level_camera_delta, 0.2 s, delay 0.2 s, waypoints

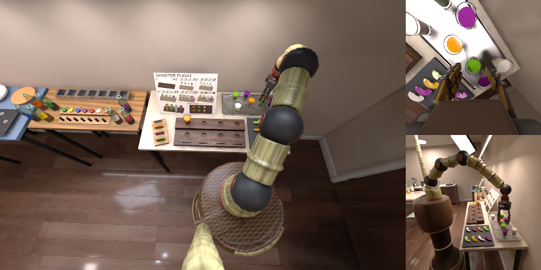R 441 896 737, 0 100 1, 63 -1 78, 64. Camera 1021, 0 90 43, 100 0 0

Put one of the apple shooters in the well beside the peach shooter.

R500530500500501500500
